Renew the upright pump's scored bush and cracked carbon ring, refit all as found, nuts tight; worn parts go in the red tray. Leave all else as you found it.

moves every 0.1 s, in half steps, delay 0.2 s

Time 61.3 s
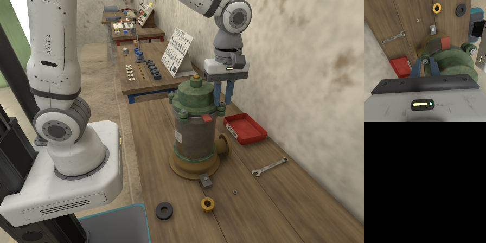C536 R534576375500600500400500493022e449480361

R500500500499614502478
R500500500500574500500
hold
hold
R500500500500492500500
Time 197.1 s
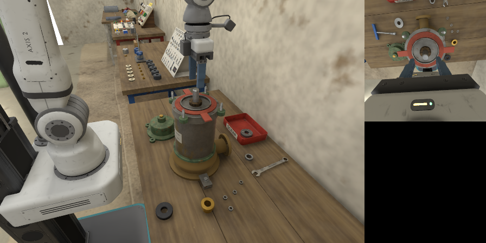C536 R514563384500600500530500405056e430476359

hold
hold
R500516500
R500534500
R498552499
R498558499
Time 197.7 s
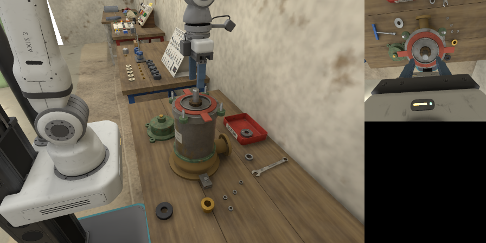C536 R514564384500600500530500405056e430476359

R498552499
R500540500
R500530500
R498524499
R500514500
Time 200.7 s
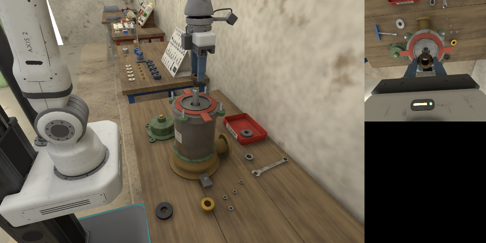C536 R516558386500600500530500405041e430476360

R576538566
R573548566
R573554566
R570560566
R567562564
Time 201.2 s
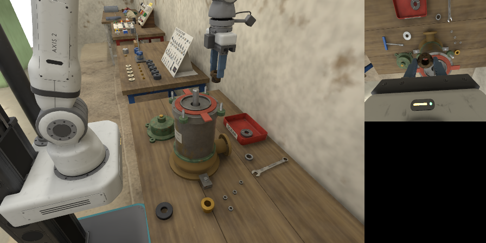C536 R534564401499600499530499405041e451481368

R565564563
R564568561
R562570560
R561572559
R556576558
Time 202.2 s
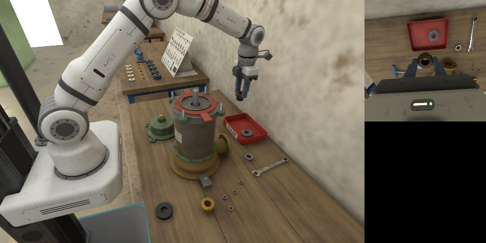C536 R566600433500600499530499405041e489510392

R513552515
R504534505
R500516500
hold
hold
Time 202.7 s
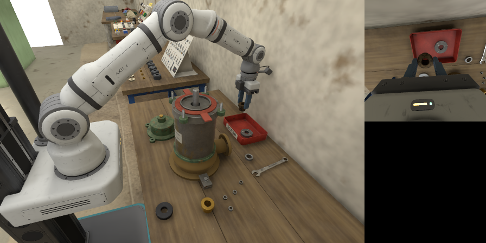C536 R572617440500600500530500405041e497523398

hold
hold
hold
R500516497
R501536496
R501552496
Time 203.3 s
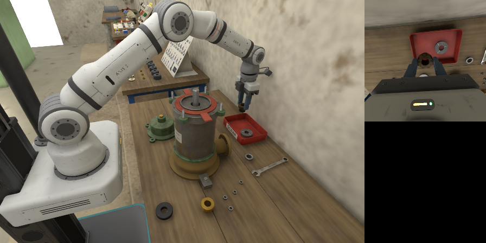C536 R572618440500600500530500405041e497523398

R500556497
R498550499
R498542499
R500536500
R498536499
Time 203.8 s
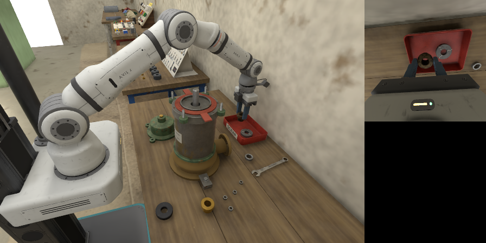C536 R572631439500600500530500405041e500529399

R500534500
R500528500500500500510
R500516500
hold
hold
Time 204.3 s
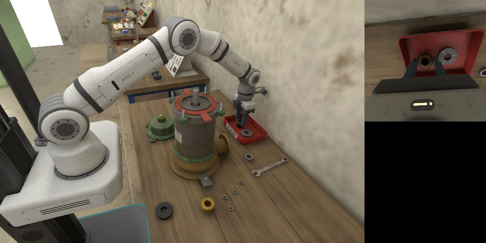C536 R572640439500600500530500405042e502534401

hold
hold
R500482500
R500464497
R503454482
R508460463
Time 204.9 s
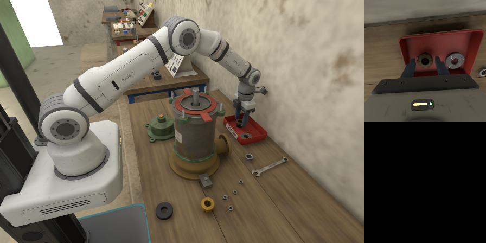C536 R573638439500600500530500405051e502533401

R513464434
R511468410
R510470395
R506474391500500500503
R497478389
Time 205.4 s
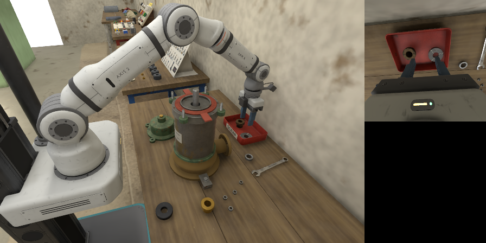C536 R575628424500600500530500405051e501525393

R490480389500500500500
R484482389
R478484390
R472486392
R465486395
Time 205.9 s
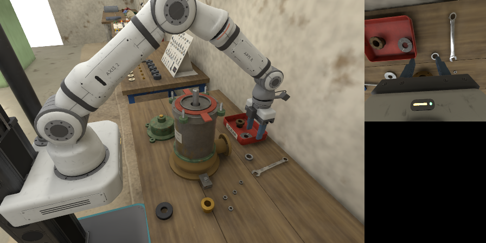C536 R573623395500600500531500405054e498514377

R456488396
R449490398
R443492403
R438494407500500500503
R433496410
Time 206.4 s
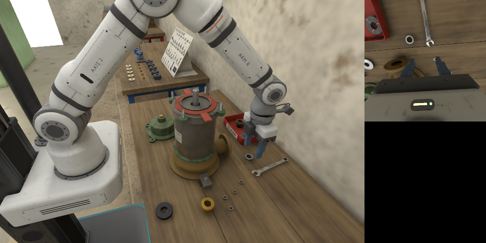C536 R562620367500600500531500405054e491504363

R427498414
R422500420
R416502426
R411506432
R411512439
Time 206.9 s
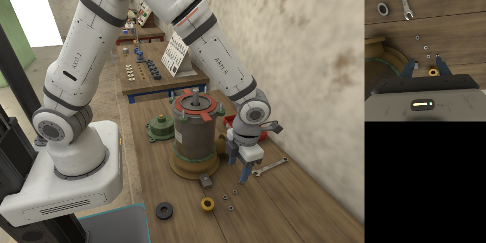C536 R544620345500600501531501405057e481495352

R421520452
R437526467
R464528485
R486528495
R498518499
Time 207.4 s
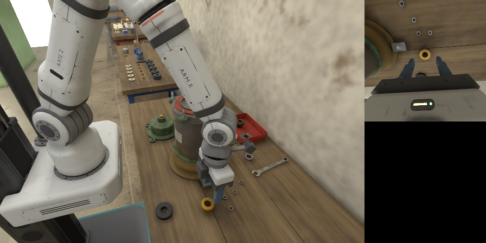C536 R524625332500600501531501405057e472490345

hold
R500500500
hold
R500500500
hold
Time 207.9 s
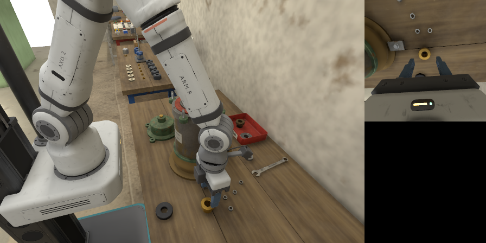C536 R523628332500600501531501405057e474491344

hold
R499520502
R498540503
R499550504
R500548503498500499500
R499540502
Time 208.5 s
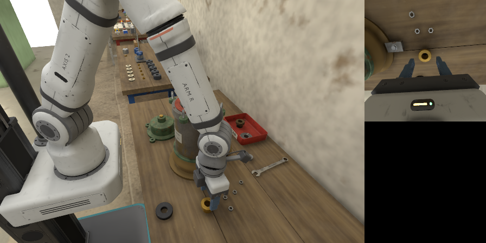C536 R523633332500600501531501405057e477493343

R498530499
R500516500
hold
hold
R500498500500500500460
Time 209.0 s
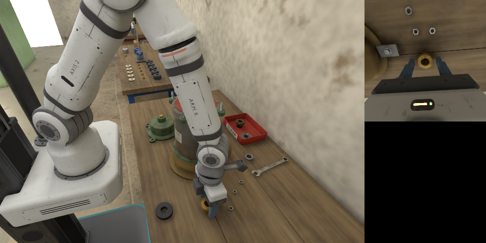C536 R523641332500600500531500405057e484499342

R500498500500500500460
R500500500500500500460
R500500500500500500460
R498500499500500500490
R498500499500500500490
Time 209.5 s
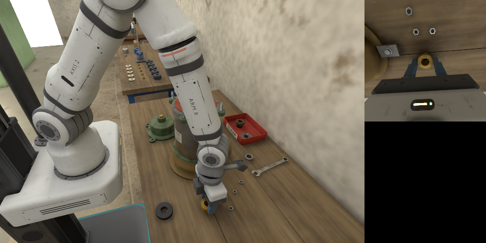C536 R523641332500600500531500405041e484498342

R500500500500500500490
hold
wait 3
R500480500
R500458500
R497430500
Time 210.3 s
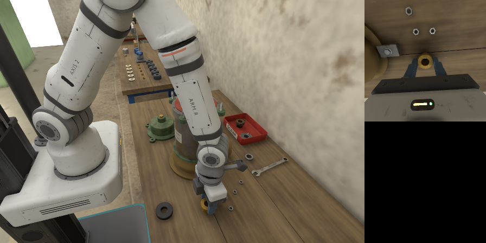C536 R523641332500600500531500405041e484498342

R496412502
R494398505
R490394507
R487392510
R485392516
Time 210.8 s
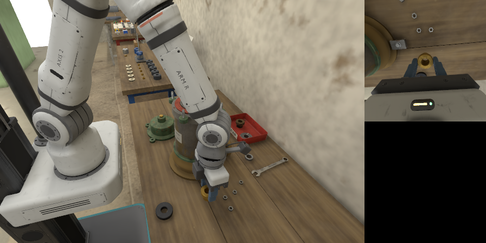C536 R522623333501600500531500405041e469488346

R485394523
R484398531
R485400539502500501500
R485402546
R486406555
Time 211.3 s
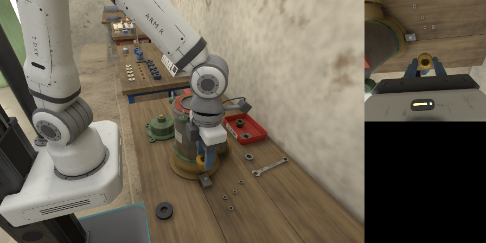C536 R518595338501600499531499405041e446479352

R487412563
R491418571
R493424575
R495430582
R499438590
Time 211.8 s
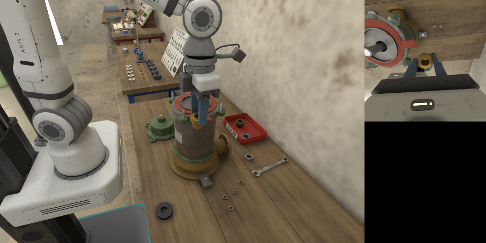C536 R514570353500600500530499405041e428476357

R503450595
R504462596
R505484582
R505504562
R506520535
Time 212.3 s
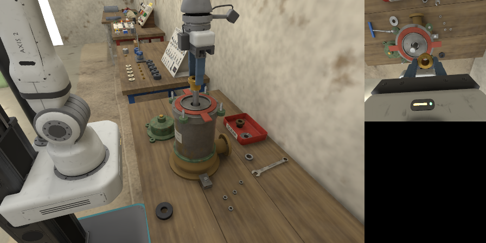C536 R513555376500600499530499405041e425476358

R503526512
R500518500
hold
R500500500
hold
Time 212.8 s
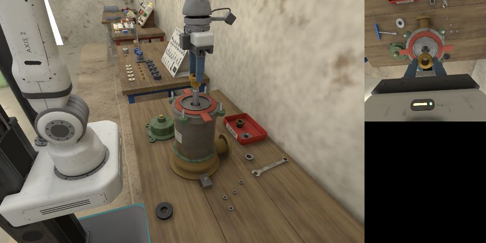C536 R514559384500600500530500405041e428476359

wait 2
R500508500
R501518498
R501522498
R501522498
R500528500
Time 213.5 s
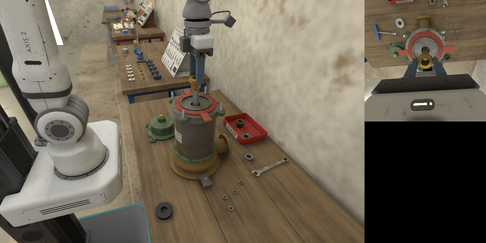C536 R514561384500600500530500405041e429476359

R500536500
R500542500
R498544499
R498544499
R498544499
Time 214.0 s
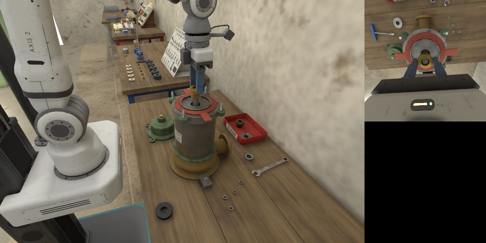C536 R515570384500600500530500405041e432476360

R498536499499500502500
R498526499499500502512
R498512499
R498504499
hold
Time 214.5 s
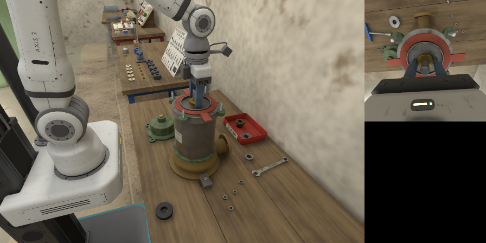C536 R515580384500600500531500405041e436477361

hold
hold
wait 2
R500480500
R502458501
R500442500
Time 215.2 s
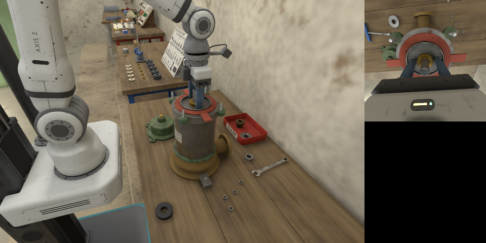C536 R514581384500600500531500405053e437477361

R502438501
R510442503
R525454507
R553478513
R582504518
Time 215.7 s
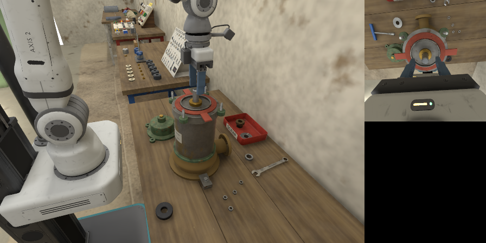C536 R515567384500600500530500405053e432476360

R599530518
R602548515
R597560509
R592570505501500498497
R587578501
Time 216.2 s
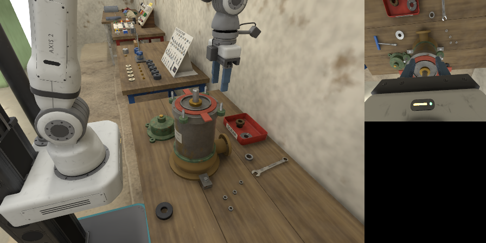C536 R535569388499600500530500405053e451480365

R580584498
R571590496
R562596495
R555602494
R546606492
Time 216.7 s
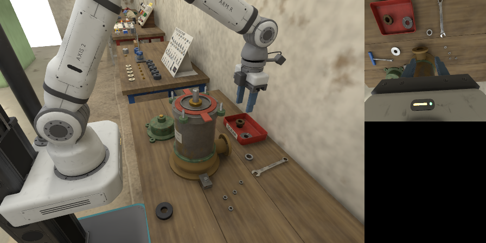C536 R557590389499600500531500405050e476492369

R536610492
R528610493
R516598495
R508584499500500497497
R501562498
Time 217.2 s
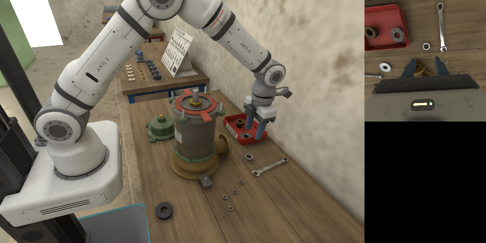C536 R569618387499600500531500405050e494507371

R500542500
R500520500
hold
hold
hold
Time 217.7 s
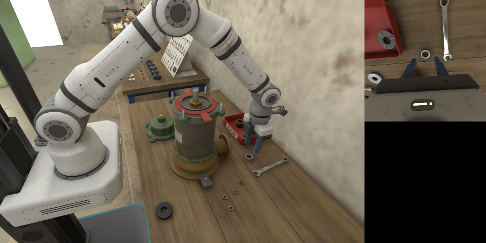C536 R570633387500600500531500405047e500515373

hold
R500518497
R500538497
R501550498
R500546500
R498538499
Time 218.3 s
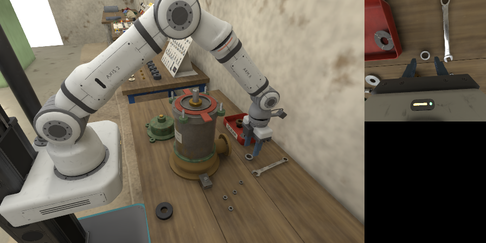C536 R570636387500600500531500405047e502516373

R498530499
R500516500
hold
hold
R500498500500500500460
